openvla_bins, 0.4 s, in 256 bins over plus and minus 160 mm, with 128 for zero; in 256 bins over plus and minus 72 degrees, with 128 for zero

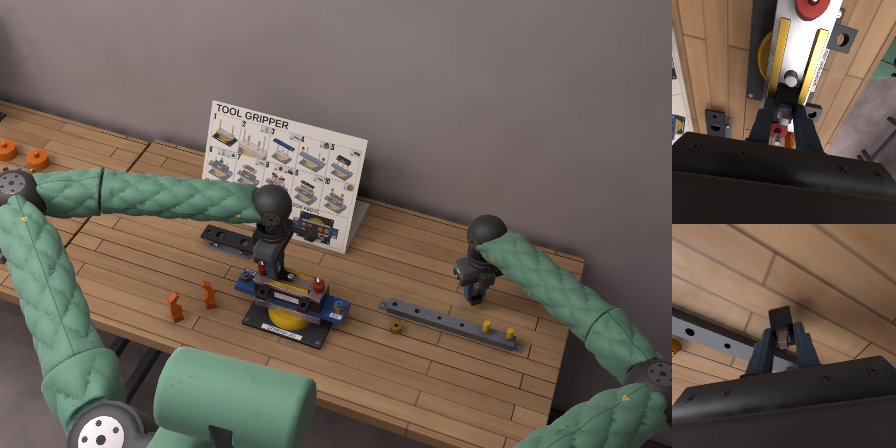R 328 163 1902, 0 67 74, 95 -24 22, 25. L -136 102 1826, 0 67 74, -37 69 -63, 25. Base. Camera 1566, 0 -68 -74

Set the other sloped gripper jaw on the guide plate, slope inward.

129 129 128 128 128 128 1 128 128 128 128 128 128 1 128 128 128
